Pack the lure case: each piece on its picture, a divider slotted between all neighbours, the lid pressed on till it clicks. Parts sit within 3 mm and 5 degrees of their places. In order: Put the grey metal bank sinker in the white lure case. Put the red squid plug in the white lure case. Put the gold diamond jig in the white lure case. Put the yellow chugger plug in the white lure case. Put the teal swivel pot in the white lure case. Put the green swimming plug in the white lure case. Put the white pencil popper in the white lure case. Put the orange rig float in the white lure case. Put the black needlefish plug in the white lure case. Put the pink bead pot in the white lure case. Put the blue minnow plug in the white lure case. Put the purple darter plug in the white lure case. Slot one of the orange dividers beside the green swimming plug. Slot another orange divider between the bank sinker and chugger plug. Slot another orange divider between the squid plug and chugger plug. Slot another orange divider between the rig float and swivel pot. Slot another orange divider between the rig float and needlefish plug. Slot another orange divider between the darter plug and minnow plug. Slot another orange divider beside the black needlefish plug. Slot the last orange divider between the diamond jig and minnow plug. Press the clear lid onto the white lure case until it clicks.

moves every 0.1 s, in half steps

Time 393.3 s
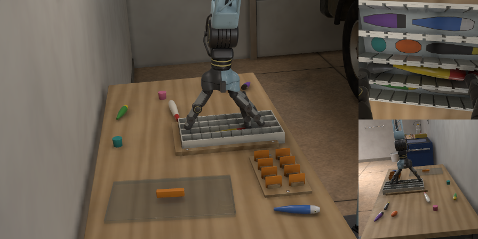C523 R521669641491600500599509506153t500407676i530624657m500591678r470624657e549495599

R494488501
R453492499e488488528
R408500497500502500500e476498544
R384504497e475512536
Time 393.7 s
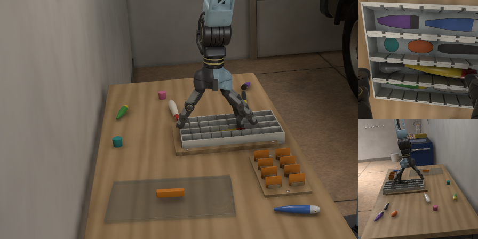C523 R512668641491600500599509505153t500407676i530624657m500591678r470624657e547493604

R420506500e484522514
R469504497
R498504499
R502506501
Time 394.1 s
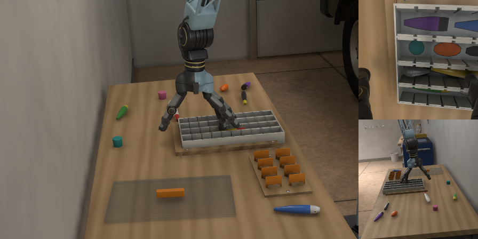C523 R502669640492600500600508505153t500407676i530624657m500591678r470624657e545496605

hold
hold
hold
R504502498
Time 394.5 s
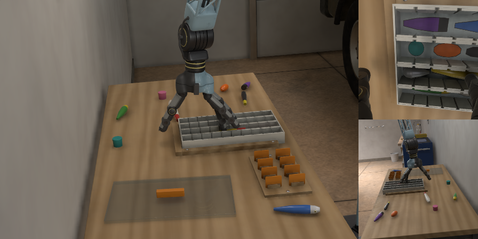C523 R502670641492600500600508505153t500407676i530624657m500591678r470624657e544497605

R507502497500498500500
R509502494500496500500
R509502494499496502500m500499501
hold
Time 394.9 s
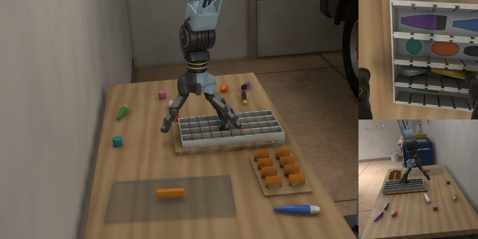C523 R504670640492600500599508507153t500407676i530624657m500591678r470624657e545496605

hold
R500498500
R500492500
R500482500m500499500
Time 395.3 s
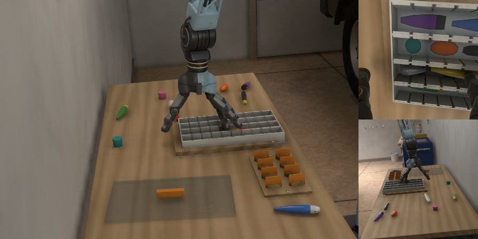C523 R504669640492600499599508507153t500407676i530624657m500590679r470624657e545496605

R504472498502500501500
R523464489510500499500
R548466480518500497500m500501500
R564480472525502494500e562492411
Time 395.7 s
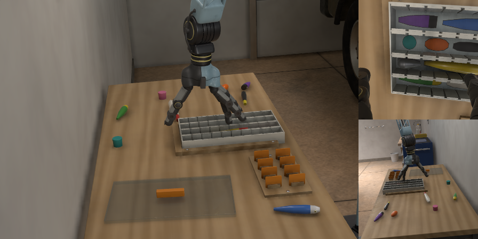C523 R509663638492600505599507507153t500407676i530624657m500590679r470624657e551490598

R569494472526502492500m500501500e564506408
R567502475526502495500e573522397
R563504478525502494500e582538386
R557502476522502495500e590550384
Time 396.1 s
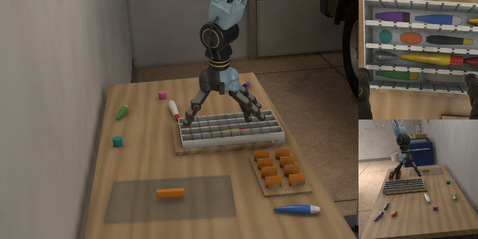C523 R522662633497597522600502506153t500407676i530624657m500591678r470624657e565493579

R538502484517502496500
hold
hold
R498500503
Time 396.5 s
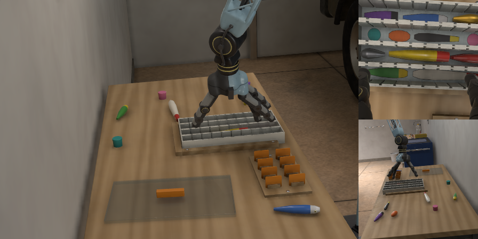C523 R527662631498596529600500505153t500407676i530624657m500591678r470624657e574499568

hold
R501500503497500501500
R497500512489500503500
R494500517486500503500
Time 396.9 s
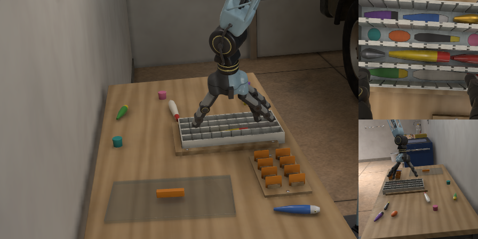C523 R527663631498596527600501506153t500407676i530624657m500591678r470624657e570496573

R493498519486498503500e435452591
R497498512487498502500e443458589
R498498511487500502500e441458600
R498498515487500502500e443462608
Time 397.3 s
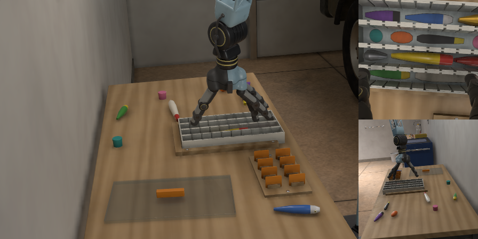C523 R526663634496598518600503506153t500407676i530624657m500591678r470624657e558487592

R497498517487500502500e455468592
R499498513487500502500e473488556
R498504515486500503500e485504521
R494514522481500505500e488528497
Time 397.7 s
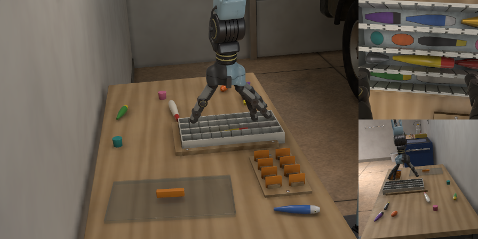C523 R526662637494599509600506506153t500407676i530624657m500591678r470624657e551483604

R490520527481500505500e487540490
R491520515486500503500
R497516505
hold
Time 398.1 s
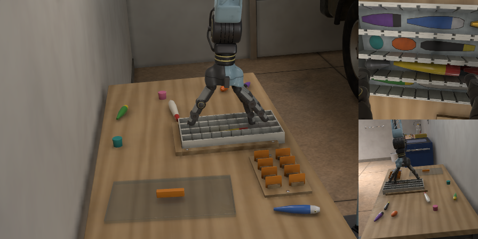C523 R524666641492600500600508505153t500407676i530624657m500591678r470624657e549490603

hold
hold
R500508500
R500516500500498500500
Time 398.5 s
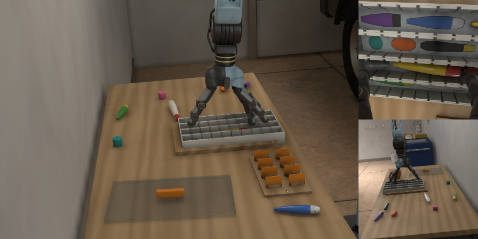C523 R524667641492600500600509505153t500407676i530624657m500591678r470624657e548491603

R500516500
R500508500
R494502501
R490500501
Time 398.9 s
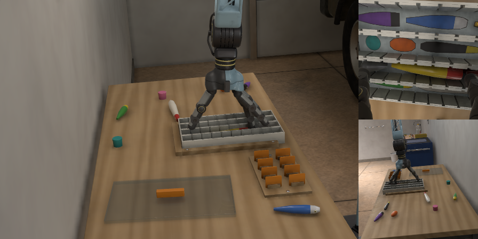C523 R524669641492600500599508506153t500407676i530624657m500591678r470624657e548493602

R486500501
R488500500
R492500498
R498498499
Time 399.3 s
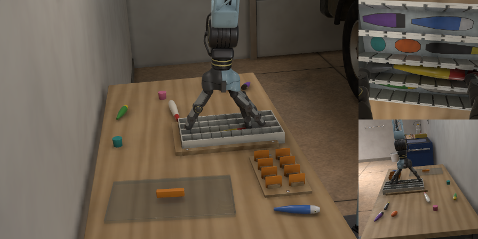C523 R521669641492600500599508506153t500407676i530624657m500591678r470624657e547493604

R503492499
R497488501
R462492498
R418500496e479496541
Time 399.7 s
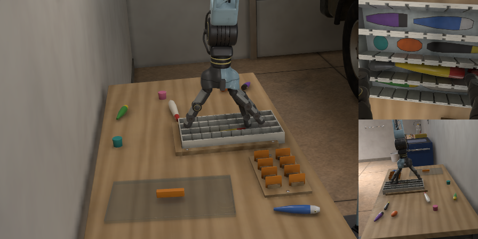C523 R519668640491600500599509506153t500407676i530624657m500591678r470624657e546491606

R393504498e488526500
R413504496e500538469
R456504494
R488506497
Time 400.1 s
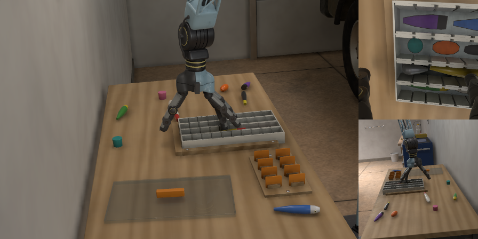C523 R503669639492600500600508506153t500407676i530624657m500591678r470624657e545496605

R498506503
R499506502
hold
Rm500499500
